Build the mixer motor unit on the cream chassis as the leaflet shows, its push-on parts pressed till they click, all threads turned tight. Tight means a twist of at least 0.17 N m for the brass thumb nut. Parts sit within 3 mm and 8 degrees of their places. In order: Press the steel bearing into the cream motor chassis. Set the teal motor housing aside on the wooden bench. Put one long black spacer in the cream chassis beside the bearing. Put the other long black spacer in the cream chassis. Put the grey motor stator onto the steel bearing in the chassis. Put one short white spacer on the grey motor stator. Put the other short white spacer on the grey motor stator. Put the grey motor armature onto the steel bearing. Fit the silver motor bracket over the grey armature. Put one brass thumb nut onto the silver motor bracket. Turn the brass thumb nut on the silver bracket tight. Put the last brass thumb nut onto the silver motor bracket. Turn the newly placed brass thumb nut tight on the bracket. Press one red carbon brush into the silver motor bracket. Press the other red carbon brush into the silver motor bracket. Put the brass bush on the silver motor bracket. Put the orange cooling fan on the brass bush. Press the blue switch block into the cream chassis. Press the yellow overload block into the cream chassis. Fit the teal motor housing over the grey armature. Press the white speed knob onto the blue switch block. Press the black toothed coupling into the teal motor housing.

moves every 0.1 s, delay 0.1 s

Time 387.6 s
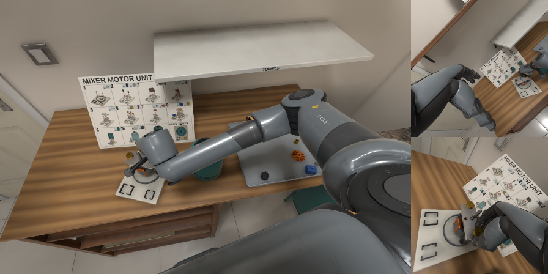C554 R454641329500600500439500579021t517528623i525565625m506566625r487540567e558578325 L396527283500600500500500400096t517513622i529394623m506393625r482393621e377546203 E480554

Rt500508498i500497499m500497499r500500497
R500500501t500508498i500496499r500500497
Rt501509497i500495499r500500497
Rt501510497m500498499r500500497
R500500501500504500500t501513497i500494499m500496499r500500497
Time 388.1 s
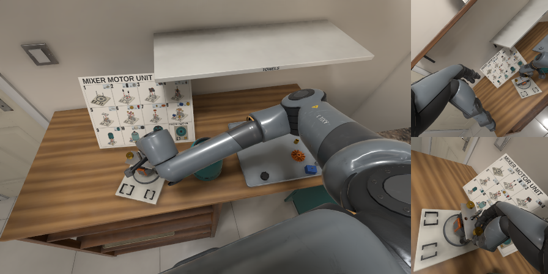C554 R454641329500600500439500579017t517530623i525564624m506564623r487540561e558578325 L396527283500600500500500400096t517513622i529394623m506393625r482393621e376546203 E480554

R499499502500523500500t501514496i499493498
R499499503500544500500r500501497
R499499503500555500500t502516496i499492498m500495499e456528485
R499499502501556499500
R499499502501550499500t503517495r500501499
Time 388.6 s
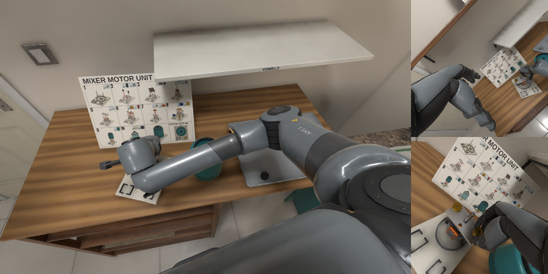C554 R453641330499600499498501600017t516529623i525563624m506562624r487541557e547587321 L396526283500600500500500400096t517513622i529394623m506393625r482393621e376546203 E480554

R500499502500544499500i500494498m500496498r500502499e462510484
R500499502500543500500t503510498i500497499m500497499r500501500e462477505
R500499502501546500500t501502500i500499500m500499500r500499500e460451518
R501498503501546499500t500499500i500501500m500501500e463452513
R501497502500531499500t500499500e476470505
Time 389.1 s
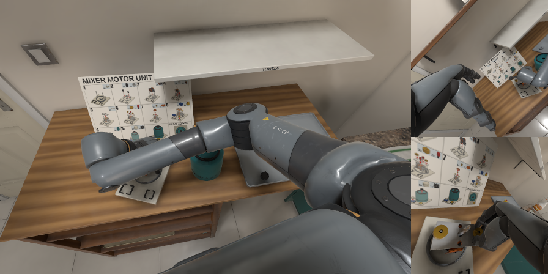C554 R453641330499600500573501568018t515528624i525563624m506563624r487542557e526583318 L396526283499600500500500400096t517513622i529394623m506393625r482393621e376546203 E480554

R500497501500510499500t501499500i500503500m500502500e490481504
R501498501500482500500t501499500i500503500m500502500e505479511
R501499500500458500500t501494500i501507500m500507500r500499503
R502500499499446500500t501493499i501507500m500508500r500499505e527474519
R502500499499444500500t501504499i500498500m500498500r500499510
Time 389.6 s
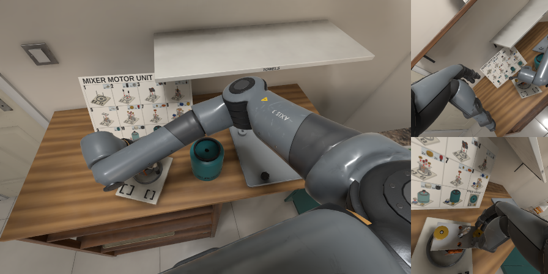C554 R453640330500600500557500582028t516524624i525568624m506569624r487541558e524569323 L396527283500600500500500400096t517513622i529394623m506393625r482393621e377546203 E480554

R501500500500444500500t501507500i500496500m500496500e535471516
R500500500500444500500t500505500
R500501500499444500500t500501500e540473510
R501502500499446501500t500504499m500499500r500500499
R501501500500464501500t501510498i500497499m500497499r500500497
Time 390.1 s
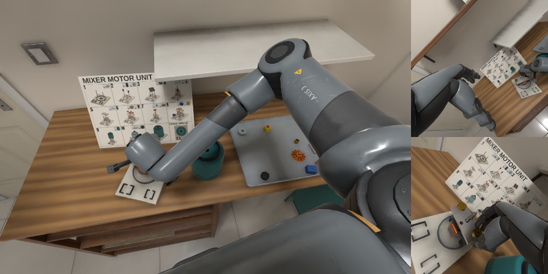C554 R453640330500600500458500591024t517525624i525566624m506566624r487540567e542554331 L396526283500600500500500400096t517513622i529394623m506393625r482393621e377545203 E480554

R501500501500489501500t501516496i500494499m500494498
R499500501499519501500t501515496r500500497e488504499
R498500502500543500500t501515496i499492498m500495498r500500497
R497500503500555500500i499491498m500496499r500500497e463524493
R498499503500558500500t503515496r500500497
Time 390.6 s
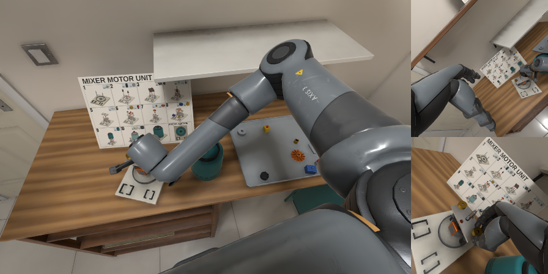C554 R453641330500600500475500597016t515530623i525564624m506561622r487540562e542555331 L396526283500600500500500400096t517513622i529394623m506393625r482393621e376546203 E480554

R499499503501558500500r500500497e461528486
R499500503501558499500t504513496i500495498m500498499
R499499503501558499500t502505499i500498500m500499500r500500501e467525481
R499499503500556499500t501500500i500501500m500501500e468512483
R499499503500537499500t500499500i500502500m500502500e478499490
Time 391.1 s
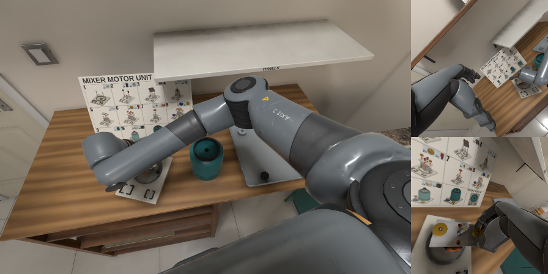C554 R453641330499600499571501571017t514528623i525563624m506561623r487540560e524569324 L396526283500600500500500400096t517513622i529394623m506393625r482393621e376546203 E480554

R499498502501513500500t501499500i500502500m500502500e491488499
R500498501501483500500t500498500i500503500m500502500e504478508
R501498501500458500500t501495500i501506500m500505500r500500501
R501499500500447500500t502493500i501507500m500508500r500500503
R502500499500444500500t503501500i500498500m500500501r500500505
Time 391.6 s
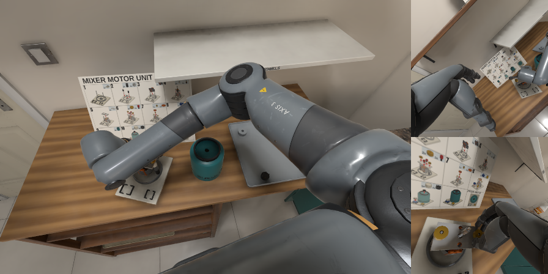C554 R453640330500600500556500583027t515524623i525568624m506566623r487540562e522563324 L396527283500600499500499400096t517513622i529394623m506393625r482393621e377546203 E480554

R501500499500444500500t502502500i500497500
R500500499500444500500t501502500m500497501
R500501500499444500500i500496500m500496500r500500501e538477509
R501502500499446501500t500505500i500499500m500499500e535476506
R501501499499465501500t501511498i500497499m500497498r500501498
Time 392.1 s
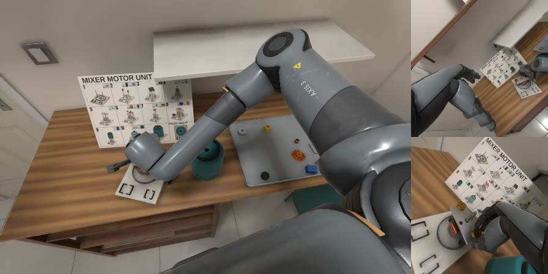C554 R453640330501600500457500590025t517524623i525565624m506565624r487540566e540550331 L396526283500600500500500400096t517513622i529394623m506393625r482393621e377545203 E480554

R500500499500489501500t501517496i500494498m500494497r500500497
R499501501500519501500t501517495
R498500502500543500500t501514496i499493498m500495499r500500497e475517497
R498500503500555500500t502514496i499492498r500500497
R499500503500558500500i499493498e462525490
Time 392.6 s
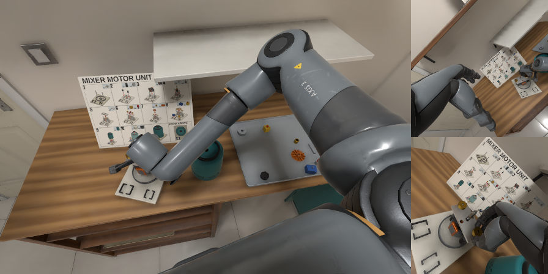C554 R453640330499600500475500597016t515529623i525564624m506561623r487540563e540550332 L396526283499600500500500400096t517513622i529394623m506393625r482393621e376545203 E480554

R499500503500558500500t504515496r500500497
R499500503501558499500t504512497i500496499m500498499
R499500502501558499500t502505499i500499500m500499500r500501500e468527482
R500500502501555499500t501500500i500501500m500501500r500500502e471518483
R500500502500537499500t500499500i500501500m500501500
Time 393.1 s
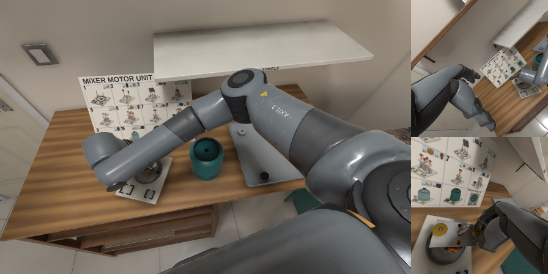C554 R453641330499600500571501570017t515528623i525563624m506561623r487541560e523566325 L396527283500600500500500400096t517513622i529394623m506393625r482393621e376546203 E480554

R500500502500515500500t500498500i500502500m500502500e492501496
Rt500498500i500503500m500502500
Rt501495500i501506500m500506500
Rt502494500i501506501m500508501r500500503
R500499500500494500500i501506501m500507501r500500504
